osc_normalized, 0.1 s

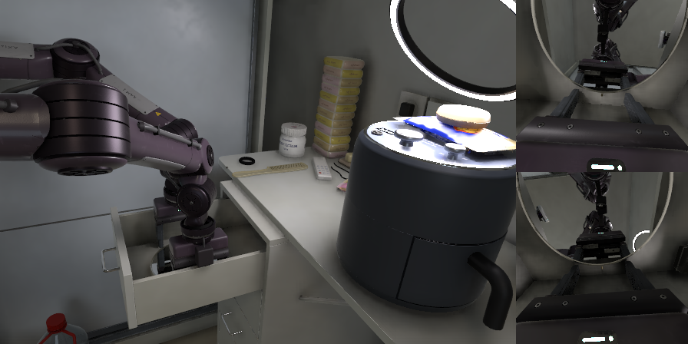R 554 -78 13, 0 -12 -99, 100 0 0, 80. L 555 115 13, 0 12 -99, -100 0 0, 80. Camera 380 -643 541, 42 82 -40, 90 -43 6

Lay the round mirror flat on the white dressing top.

[0.000, 0.000, 0.000, 0.000, 0.000, 0.000, 0.27, -0.005, 0.001, 0.001, 0.000, 0.004, -0.001, 0.28]
